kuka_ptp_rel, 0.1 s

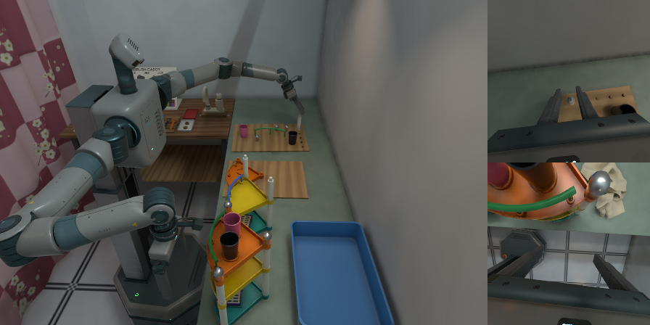R joints 83 96 -73 117 95 -99 21, 384 -579 256, 0 0 -100, 0 -100 0, 128. L joints 87 62 -100 55 96 -47 -1, 761 697 146, 52 7 -85, 12 -99 0, 37. Torso joints 753. Base. Camera 668 -1091 1031, -12 80 -59, 99 14 -2

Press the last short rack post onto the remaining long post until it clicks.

L: PTP_REL {A1 -1.22, A2 -0.35, A3 0.27, A4 -0.62, A5 0.34, A6 0.92, A7 -0.41}
